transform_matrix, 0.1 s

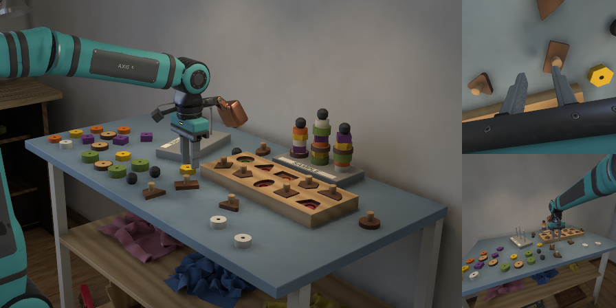R 517 153 904, 1 -1 -100, -30 95 -1, 36. Camera 119 -1398 1512, 29 89 -34, 95 -31 1
matrix: -0.954 -0.301 0.007 0.517 -0.301 0.954 -0.009 0.153 -0.004 -0.010 -1.000 0.904; gripper: 0.036

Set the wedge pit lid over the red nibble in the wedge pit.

matrix: -0.944 -0.329 -0.003 0.457 -0.329 0.944 -0.008 0.158 0.005 -0.006 -1.000 0.891
